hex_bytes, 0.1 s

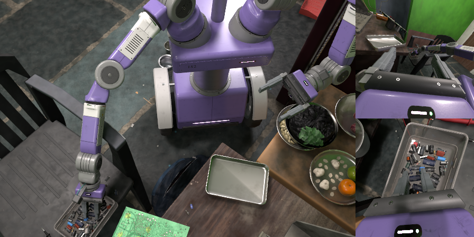R -311 1265 255, -7 79 -61, -99 0 10, 31. L 281 874 498, -88 7 -47, -48 -12 87, 94. Camera 1739, 0 89 45, 100 0 0

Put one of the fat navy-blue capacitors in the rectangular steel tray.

800800800800800800BC4800800800800800800000
